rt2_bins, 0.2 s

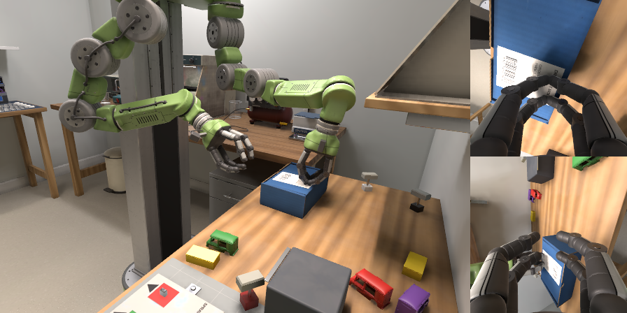R 382 -155 927, 86 -7 -51, -51 -7 -86, 24, tips 19 -20 146, 18 20 147, -18 20 147, -18 -20 146. L 535 -19 866, -17 -4 -99, 96 23 -17, 0, tips 19 6 144, 18 -5 145, -18 -7 146, -18 4 144. Base. Camera 731 -765 1199, -49 80 -34, 85 53 3

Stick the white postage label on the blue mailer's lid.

0 129 128 128 128 128 128 206 128 128 128 128 128 128 128 128 128 128 128 128 120 128 136 128 128 128 255 128 120 123 128 138 118 128 138 118 128 118 118 128 128 128
